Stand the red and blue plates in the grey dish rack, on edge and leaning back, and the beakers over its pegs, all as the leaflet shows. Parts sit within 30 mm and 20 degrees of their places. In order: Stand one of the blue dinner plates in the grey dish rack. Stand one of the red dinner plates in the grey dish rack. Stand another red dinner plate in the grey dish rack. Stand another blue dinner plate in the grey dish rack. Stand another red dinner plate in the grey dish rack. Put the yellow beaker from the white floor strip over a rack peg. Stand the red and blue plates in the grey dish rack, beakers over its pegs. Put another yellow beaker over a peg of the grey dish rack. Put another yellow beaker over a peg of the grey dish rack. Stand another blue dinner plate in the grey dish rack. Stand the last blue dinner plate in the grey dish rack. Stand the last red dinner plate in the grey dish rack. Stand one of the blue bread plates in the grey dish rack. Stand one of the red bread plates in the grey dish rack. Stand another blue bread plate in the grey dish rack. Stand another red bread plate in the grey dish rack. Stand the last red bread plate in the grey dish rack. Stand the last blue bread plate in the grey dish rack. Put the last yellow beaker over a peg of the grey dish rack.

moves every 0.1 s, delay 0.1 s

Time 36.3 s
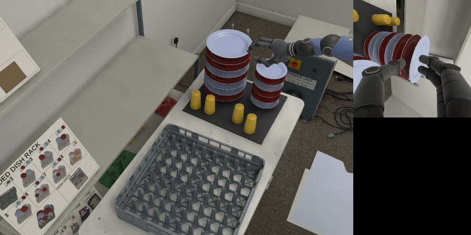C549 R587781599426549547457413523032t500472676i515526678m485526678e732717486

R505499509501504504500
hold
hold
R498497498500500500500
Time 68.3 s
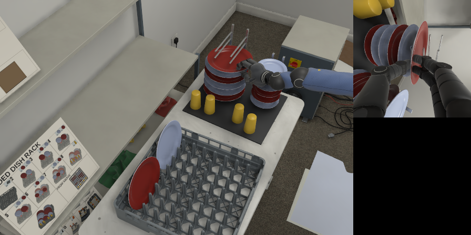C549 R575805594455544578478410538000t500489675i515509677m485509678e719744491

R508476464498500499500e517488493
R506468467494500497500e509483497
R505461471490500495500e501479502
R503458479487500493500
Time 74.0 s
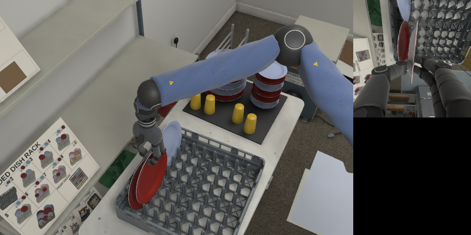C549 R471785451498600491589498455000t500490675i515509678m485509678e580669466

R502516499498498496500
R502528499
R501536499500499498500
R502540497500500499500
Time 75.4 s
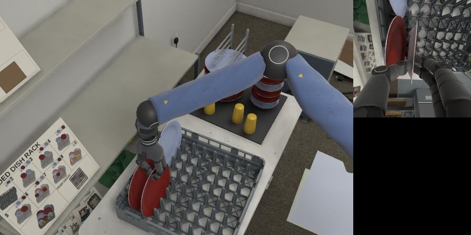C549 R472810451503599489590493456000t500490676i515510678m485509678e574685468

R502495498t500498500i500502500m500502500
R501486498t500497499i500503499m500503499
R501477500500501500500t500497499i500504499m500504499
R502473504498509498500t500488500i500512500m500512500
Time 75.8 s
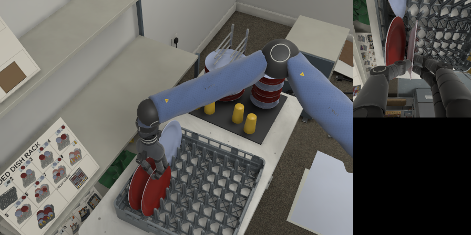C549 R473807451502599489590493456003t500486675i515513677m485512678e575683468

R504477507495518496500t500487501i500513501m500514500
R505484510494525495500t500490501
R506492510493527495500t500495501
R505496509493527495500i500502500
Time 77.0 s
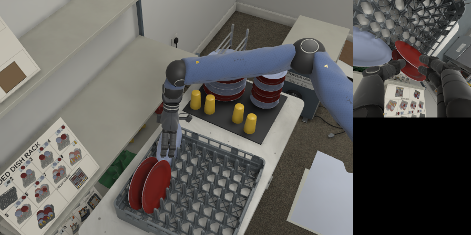C549 R487800473487592463504463407032t500472677i515526678m485527678e605699491

R535504541493527504500e572529526
R536504543493527505500e573530521
R538505543492527506500e575532516
R539506545493527506500e576531512
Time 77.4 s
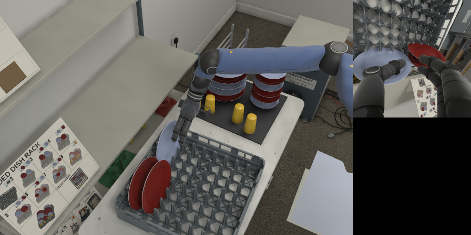C549 R501802491467587463471454416032t500472677i515526678m485527678e634711502

R540506546493527507500e575529506
R539505546493527507500e572530501
R540505546494528507500e570529498
R541508545494528507500e567528494
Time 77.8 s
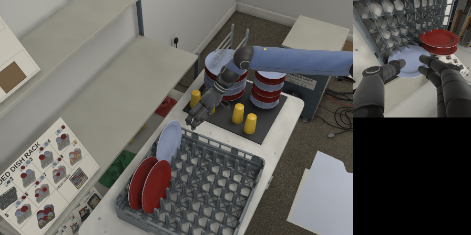C549 R517805512447580472446442438032t500472677i515526678m485527678e666722505

R540504547495527508500e563521491
R540507546495527508500e561521486
R539506546496527509500e555521486
R539504546496528509500e552515484
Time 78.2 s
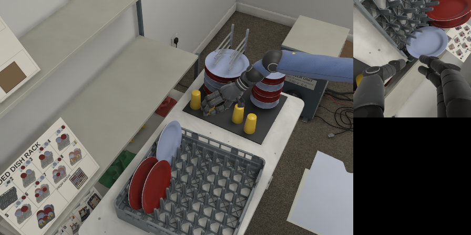C549 R534808532431572490434432468032t500472677i515526678m485527678e692732502

R538506545496528508500
R537506544497528508500
R536505544498527509500
R535505544499528509500
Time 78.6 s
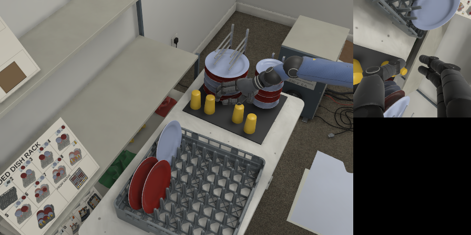C549 R550810553425564515435424499032t500472677i515526678m485527678e712737495

R534505543500528508500e522508489
R532504541501528508500e515505492
R530504540502528508500
R528504538502528508500
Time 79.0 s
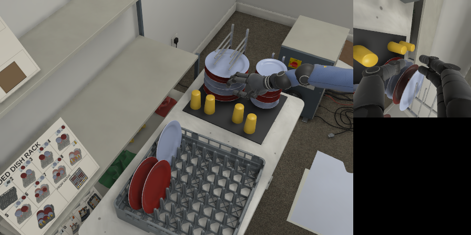C549 R564812572430556544449417524032t500472677i515526678m485527678e722740491

R525503536503528508500
R520503531504526507500
R515503525504523505500
R509501517504517504500e488507505
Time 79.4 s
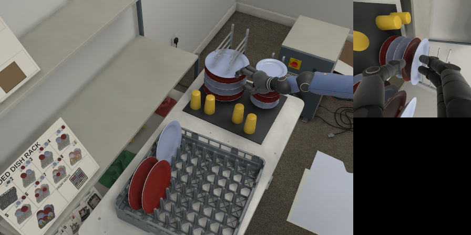C549 R575814588446548569470412537032t500472677i515526678m485527678e724744489

R505500510503512502500
R502498504502506501500
hold
hold
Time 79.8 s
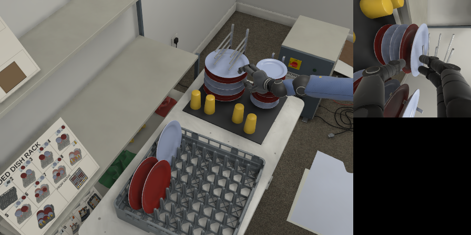C549 R578814593455544577478410538032t500472677i515526678m485527678e721745490

hold
hold
hold
R499498499
hold
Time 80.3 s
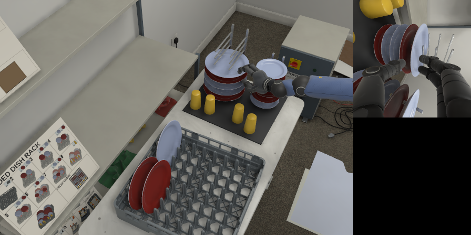C549 R577814593455544578478410538032t500472677i515526678m485527678e720745491

hold
hold
R497500503t500505500i500495500m500495500
R495502507
R493505510t500505500i500495500m500495500
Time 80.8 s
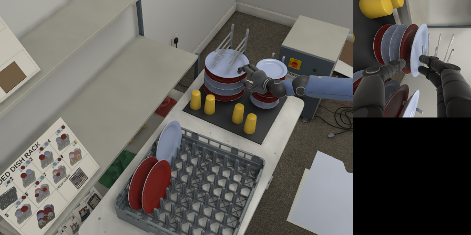C549 R577815594455544578478410538030t500473677i515525678m485526678e720746491

R493505512t500505500i500495500m500495500
R493505511t500505500i500495500m500495500
R494504509t500505500i500495500m500495500
R496502506t500505500i500495500m500495500
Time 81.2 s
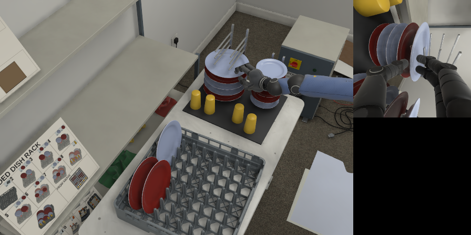C549 R573818599455544577478410538016t500480677i515519678m485519678e715748493

R497500504t500505500i500495500m500495500
Rt500505500i500495500m500495500
Rt500505500i500494500m500495500
Rt500500499i500494500m500495500
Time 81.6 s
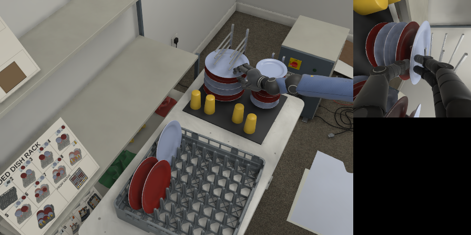C549 R572819602455544577478410538005t500486677i515513678m485513678e713749493

Rt500499500i500499500m500495500
Rt500507497i500496498m500497498
Rt500518492i500489494m500491495
Rt500527487i500482491m500484492
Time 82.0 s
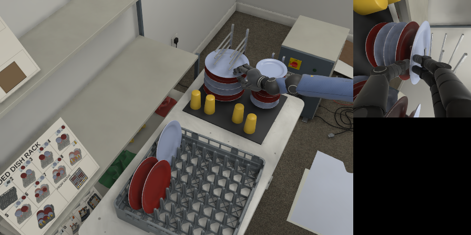C549 R572819601455544578478410538000t500487677i515510678m485510678e713749493

Rt500527486i500480490m500481491
hold
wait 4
R501498498
hold
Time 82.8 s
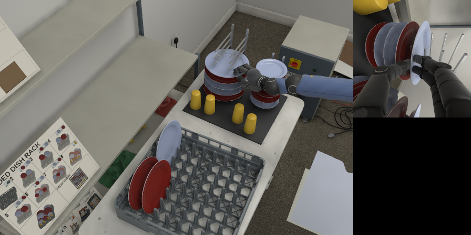C549 R572819601455544578478410538000t500489676i515510678m485510677e713749493

hold
hold
R500493489
R500488477
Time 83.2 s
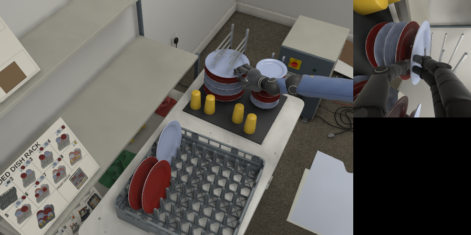C549 R573819601455544578478410538000t500489676i515510678m485510677e713749493

R500484467
R500482463e512492496
R499480461e511492496
R498478461499501499500e510491497
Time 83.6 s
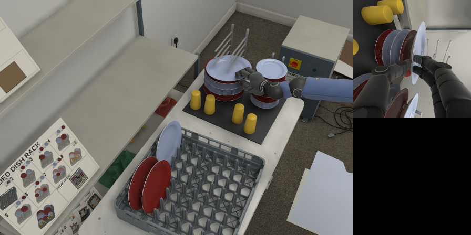C549 R573813588455544578478410538000t500490676i515510678m485510677e718747491

R498472463495500497500
R497465467492500496500
R498462476489500494500t500523487i500479489m500480490
R498463484487500492500
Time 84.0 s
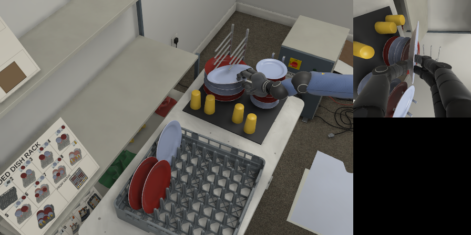C549 R572802573457551574475414544000t500491675i515510678m485510678e722742491

R498462489486500492500e478480513
R498457489484499491500e470476514
R498451488482499488500e461471518
R495453484483493488500
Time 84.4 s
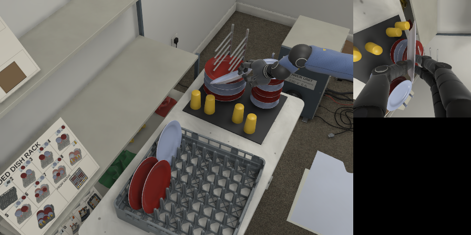C549 R572787568462569561464428560000t500491675i515510678m485511678e714734495

R490462481487483489500
R487475479491476491500t500522489i500478489m500479489
R484483479495472493500
R482490479498471495500
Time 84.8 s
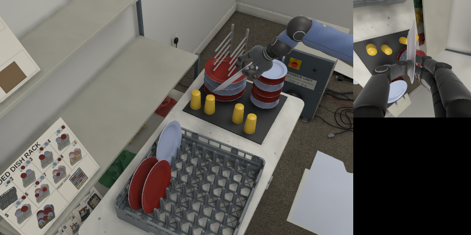C549 R568774560461583539440444557000t500491675i515510678m485511678e704725499

R479494478500470496500
R478497478501470495500
R478499478502470495500e485495504
R479500479502470495500e486485504
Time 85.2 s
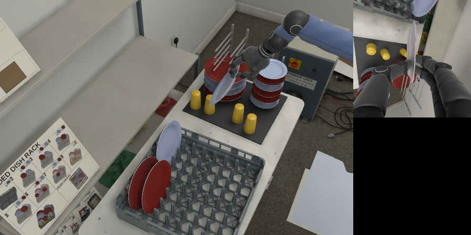C549 R560773551454586521418449525000t500491675i515510678m485511678e700725500

R481500480503470496500e487475502
R481499481503471496500e483475503
R482500481503471495500e477478504
R481499482504470495500e473478504
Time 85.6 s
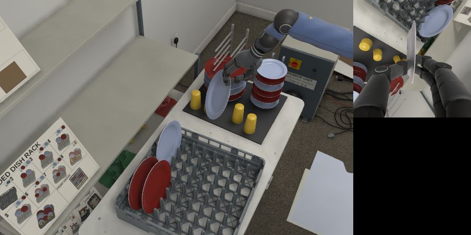C549 R552774543454589505412455486000t500491675i515510678m485511678e693716501

R482503483504471495500e472479503
R483501483504471496500e469476502
R482500482504471496500e465470501
R483502483504471495500t500521489m500478488e461472500
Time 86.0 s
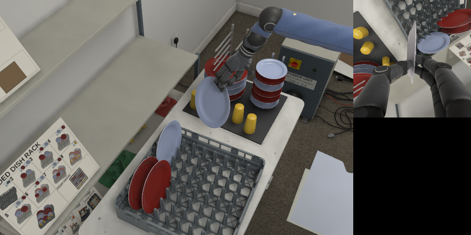C549 R544776536460591492424462447000t500491675i515510678m485511678e681706502

R483501483504471495500e460467497
R483501483504471495500e457468495
R482500483505471496500e455467493
R481501483505471496500e453472492
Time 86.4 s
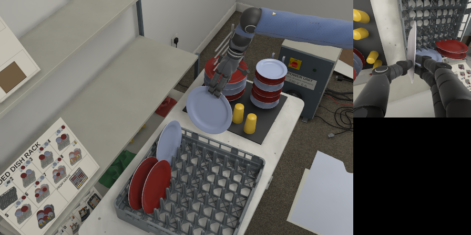C549 R537777529472594483451470418000t500491675i515510678m485510678e665692501

R481501483505471496500e451478492
R481502482505471496500e450483491
R480502482505471496500
R479502482505471496500
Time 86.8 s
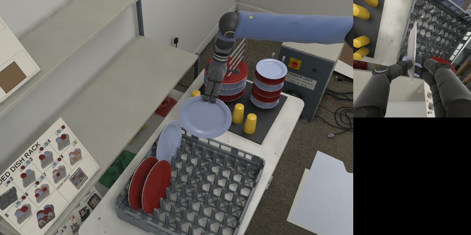C549 R530779522485597480488478403000t500491675i515510678m485510678e647681498

R477501482505471497500
R477502481505471497500
R476502481505471497500
R474502481505471498500e453488481
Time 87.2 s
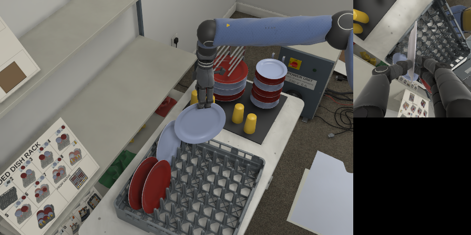C549 R520781515497599483529485405000t500491675i515510678m485510678e628675492

R473503482505471499500e456489480
R472502483506471500500
R471503484505470500500
R471502486505472501500t500520490i500477488e466501485
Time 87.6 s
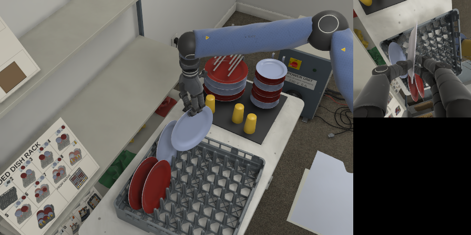C549 R509783509504599491566490425000t500491675i515510678m485510678e610669484

R473502488504475502500
R478501491503479502500
R484500494502485502500
R491499495502491501500
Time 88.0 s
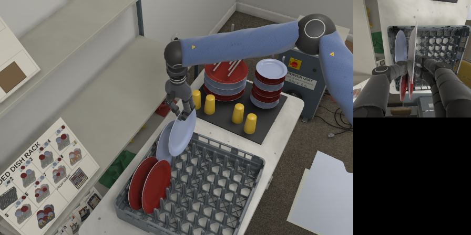C549 R498784505505600497588494452000t500491675i515510678m485510678e599668478

R497498497
hold
hold
hold
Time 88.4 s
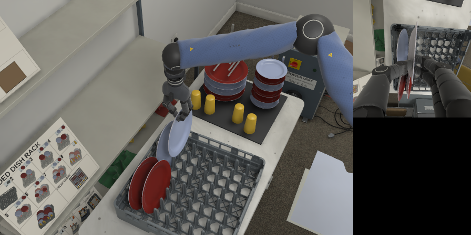C549 R497784504504600498590496456000t500491675i515510678m485510678e597667476

R500507499499500499500
R500517499
R500530498499500499500
R501536498
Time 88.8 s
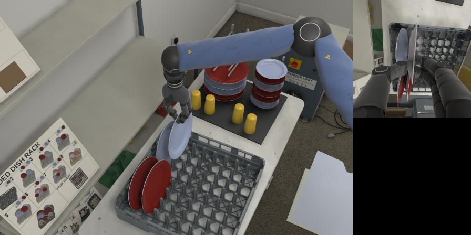C549 R497790504505600497590494457000t500491675i515510678m485510678e596670477

R503539497
R503537498e494531510
R502529497e497532511
R501518497e495524507
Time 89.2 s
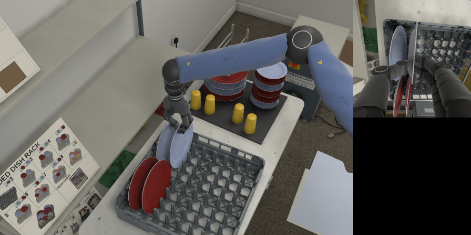C549 R498806504506600497590493457000t500491675i515510678m485510678e595680481

R501507498e496513503
R500501498
hold
hold
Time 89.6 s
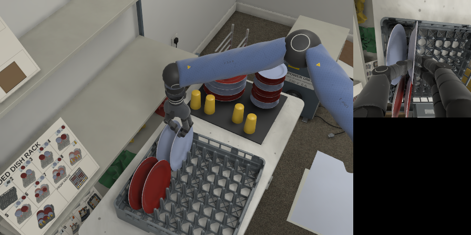C549 R498810504505600497590494457000t500491675i515510678m485510678e595685483

R501499498500500499500t500515493i500482491m500483491
Rt500505498i500494498m500494498
R501497498t500499500i500501500m500501500
R502493498t500498500i500502500m500502500
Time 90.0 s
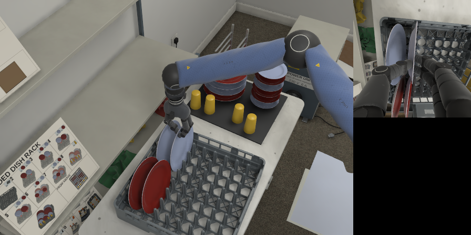C549 R498811504506600497590493457000t500490676i515511679m485511678e595686482

R502485498t500497499i500503499m500503499
R501477498500502500500t500497499i500504499m500504499
R502474501498509499500t500488500i500512500m500511500
R503476504495518498500t500486501i500513500m500512501
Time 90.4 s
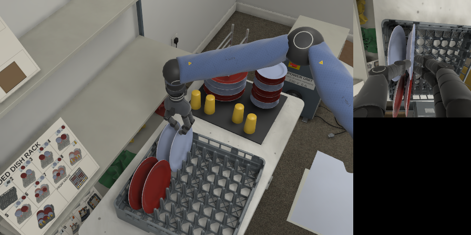C549 R499804504506600496589493454007t500486675i515515678m485515677e596683482

R505482507493524497500m500510501
R505489507493526496500
R506493506493527496500e493508499
R506495505492527496500t500499500e495506499
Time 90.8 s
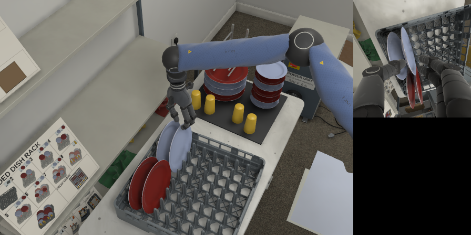C549 R500798507507599485568484428031t500473676i515526678m485526678e597684483

R506495506492526497500e498509502
R507497506493526497500e502510504
R509498508493527497500e508513508
R510498510493527498500e516514512
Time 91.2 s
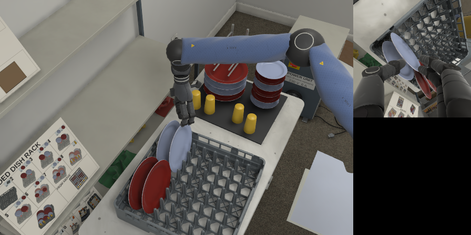C549 R503796509503596472534473410032t500472676i515527678m485527678e598686484

R512500512492527500500e525514516
R515501513492527501500e532517519
R518503515493527502500
R519504517493527503500
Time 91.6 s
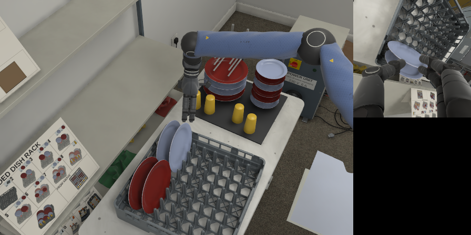C549 R508797515491592463497462407032t500472676i515527678m485527678e610690491

R521505520493528504500
R521506521494528504500
R523506521494527505500
R524506522495527506500
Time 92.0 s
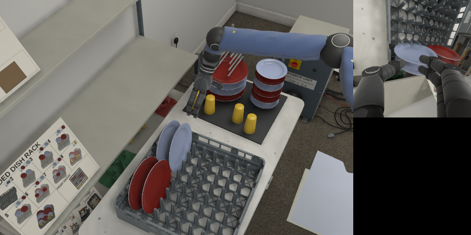C549 R516799524472588462464454419032t500472676i515527678m485527678e634702501

R526508523495527507500
R526508524495527508500
R527509525496527509500
R527510525497527509500
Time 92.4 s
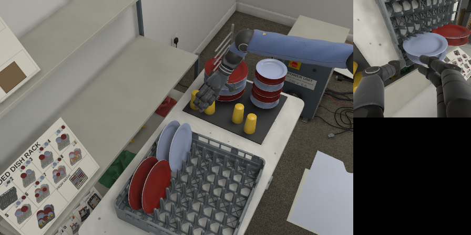C549 R526803535451582471441444442032t500472676i515527678m485527678e662716505

R527510525497528509500
R527510524497527509500
R527510525497527509500
R527511525498527510500
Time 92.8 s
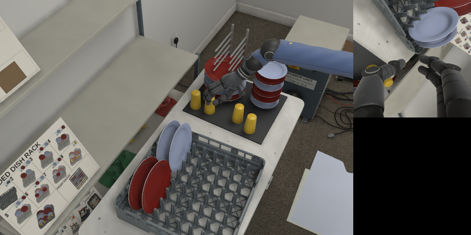C549 R537808547434575490430435471032t500472676i515527678m485527678e687729503

R527511525499527510500
R528511526499527509500
R527510526499527509500e534513487
R527511526500527509500
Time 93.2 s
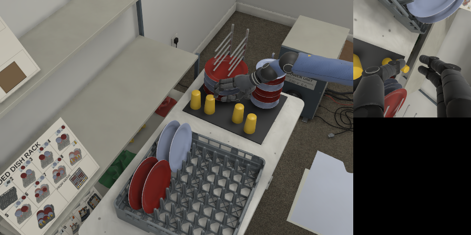C549 R548813559427567515433426501032t500472676i515527678m485527678e706737497

R526511526501528509500
R526511526501528509500
R525511527502527508500
R525511528503527508500
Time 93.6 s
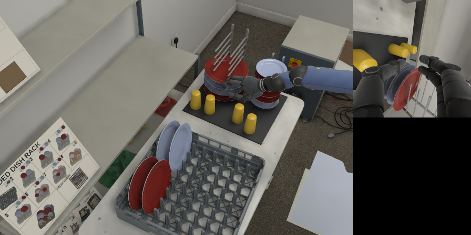C549 R559818572431558543448419525032t500472676i515527678m485527678e717742493

R524511528504528507500e500512498
R523511526504528507500e493512501
R519509523505526506500
R516508520505522504500
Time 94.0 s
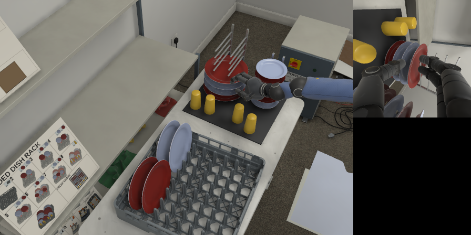C549 R570822585447550569469413539032t500472676i515527678m485527678e718746491

R511505514504517503500
R506503509504512502500
R503501503
hold
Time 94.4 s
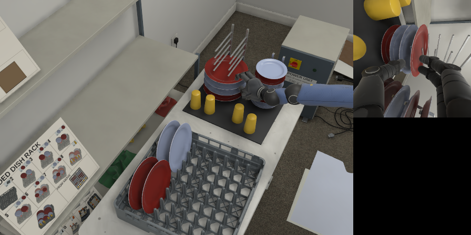C549 R575825592461544581482410540032t500472676i515527678m485527678e715751492

hold
hold
hold
hold
hold
